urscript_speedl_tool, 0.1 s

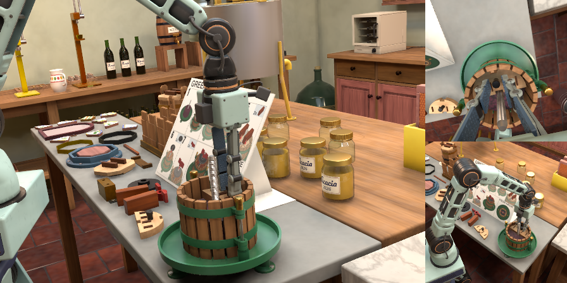R 1 339 912, 0 100 1, 47 1 -88, 27. Base. Camera 493, -3 27 96, 100 9 0

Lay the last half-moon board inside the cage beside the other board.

speedl(in_tool([-0.001, -0.001, -0.059, 0.00, 0.00, 0.00]), a=5)
rq_move(206)
set_base([0.000, 0.000, 0.00])
